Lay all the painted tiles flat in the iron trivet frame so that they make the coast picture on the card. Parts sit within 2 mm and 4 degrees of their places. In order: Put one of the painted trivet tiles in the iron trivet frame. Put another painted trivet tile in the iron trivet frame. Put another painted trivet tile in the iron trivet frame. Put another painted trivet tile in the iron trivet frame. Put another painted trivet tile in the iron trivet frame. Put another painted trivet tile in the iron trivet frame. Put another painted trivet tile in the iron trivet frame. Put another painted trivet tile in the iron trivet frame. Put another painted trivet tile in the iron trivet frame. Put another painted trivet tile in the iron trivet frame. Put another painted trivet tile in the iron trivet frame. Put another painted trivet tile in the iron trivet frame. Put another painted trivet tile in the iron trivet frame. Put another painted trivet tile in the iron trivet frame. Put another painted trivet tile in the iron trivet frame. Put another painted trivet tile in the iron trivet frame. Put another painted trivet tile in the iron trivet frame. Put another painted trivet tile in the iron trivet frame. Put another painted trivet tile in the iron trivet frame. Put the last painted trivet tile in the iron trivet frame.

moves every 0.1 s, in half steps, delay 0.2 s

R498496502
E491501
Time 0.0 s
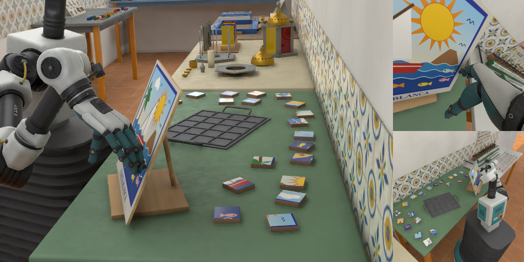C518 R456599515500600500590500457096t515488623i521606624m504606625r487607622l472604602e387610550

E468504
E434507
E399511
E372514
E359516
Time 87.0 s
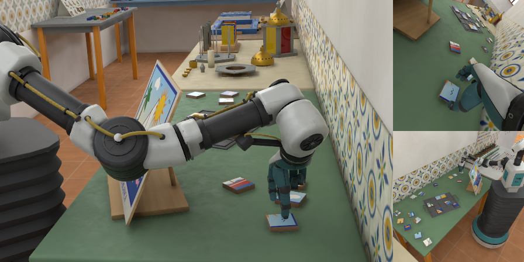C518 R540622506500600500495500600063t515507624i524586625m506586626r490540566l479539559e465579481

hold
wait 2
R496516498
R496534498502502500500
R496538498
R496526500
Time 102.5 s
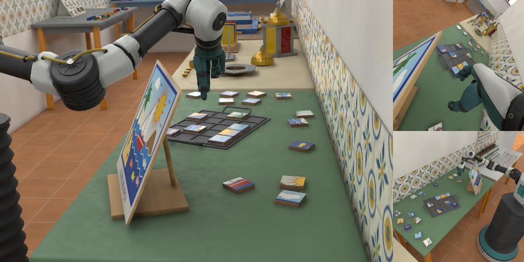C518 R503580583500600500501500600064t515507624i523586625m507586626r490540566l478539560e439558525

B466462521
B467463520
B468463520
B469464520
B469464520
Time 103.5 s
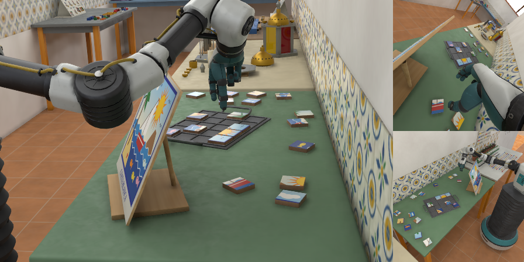C518 R512580559500600500486500599064t515507624i523586625m507586626r490540566l478539560e457558493

B474472515
B476473515
B477474515
B478475513
B480477512
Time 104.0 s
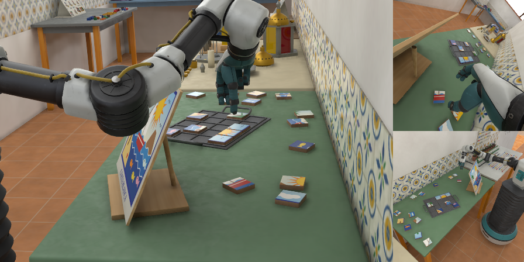C518 R517580551500600500480500598064t515507624i523586625m507586626r490540566l478539560e465558481

B482479512
B483480511
B484482510
B485484509
B487486508
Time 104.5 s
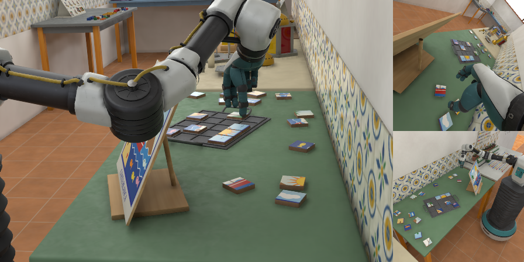C518 R521580544500600500476500597064t515507624i523586625m507586626r490540566l478539560e472558472

B489488507
B491490505
B493492504
B495493504
B496495503
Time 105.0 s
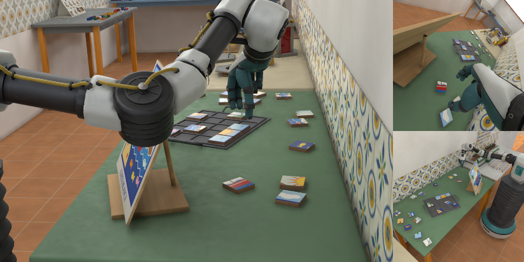C518 R523580540500600500474500596064t515507624i523586625m507586626r490540566l478539560e477558467

hold
hold
hold
hold
hold
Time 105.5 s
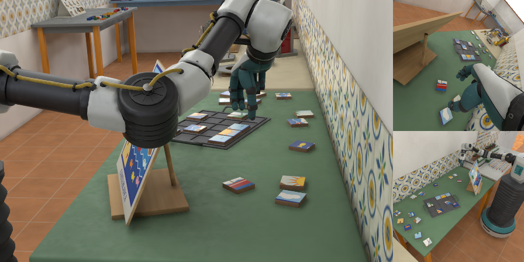C518 R524580539500600500473500596064t515507624i523586625m507586626r490540566l478539560e478558465

hold
R508510498500508500500
R519526500500516500500
R531546500500526500500
R540558499500532500500
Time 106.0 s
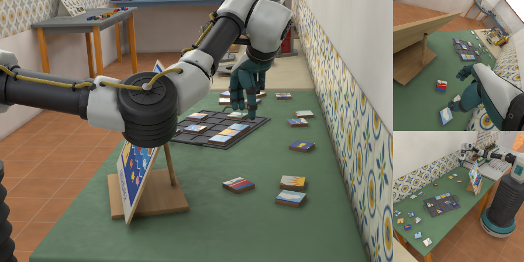C518 R525581539500600500474500597064t515507624i523586625m507586626r490540566l478539560e478558465

R544564497501536498500
R544566497501538498500
R542566493499538497500
R538568491500538500500
R536568487500536500500
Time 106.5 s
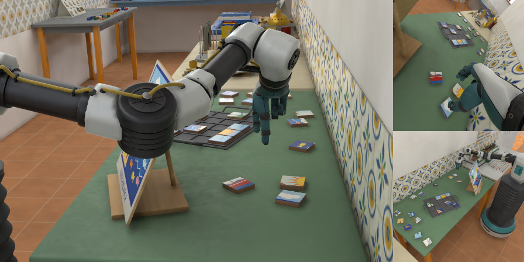C518 R535596539499600500502500600064t515507624i523586625m507586626r490540566l478539560e477563465

R533568488501536498500
R533568485499538497500
R528564484499536497500
R521552485498528499500
R512534488501518498500
